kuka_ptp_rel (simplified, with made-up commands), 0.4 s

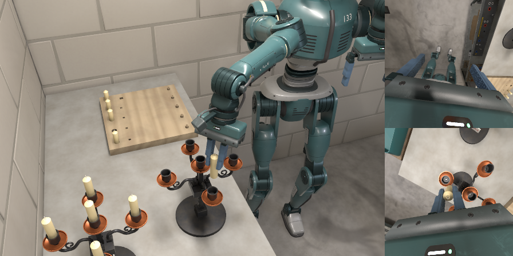R joints 110 -5 109 56 65 75 -12, 600 -457 1165, 18 -15 -97, -58 -81 2, 19. L joints 117 12 -89 85 -64 99 -105, 417 -4 1257, 0 0 -100, 0 -100 0, 110. Torso joints 492. Base. Camera 1214 -563 1780, -77 7 -63, 10 99 -2

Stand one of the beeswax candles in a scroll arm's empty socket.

R: PTP_REL {A1 -0.81, A2 -0.12, A3 0.81, A4 0.58, A5 0.70, A6 -1.47, A7 -2.76}
R: GRIP(0.2)
L: PTP_REL {A1 -0.04, A2 -0.02, A3 -0.02, A4 -0.10, A5 -0.02, A6 0.01, A7 -0.09}
